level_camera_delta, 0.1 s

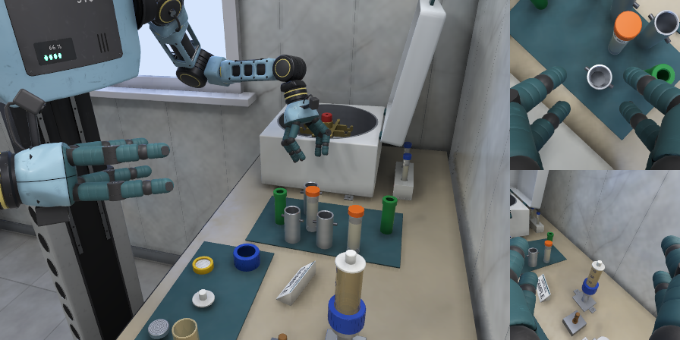R -136 202 427, 91 10 41, 42 -29 -86, 112, tips 19 -66 131, 19 66 131, -19 66 131, -19 -66 131. L 118 434 931, 19 88 -44, -92 0 -40, 48, tips 19 32 131, 19 -32 131, -19 -32 131, -19 32 131. Base. Camera 602, -2 45 89, 100 5 0

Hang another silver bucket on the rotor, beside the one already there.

R500500500500500500500 L496508494500504500500t500500500i500500500m500500500r500500500
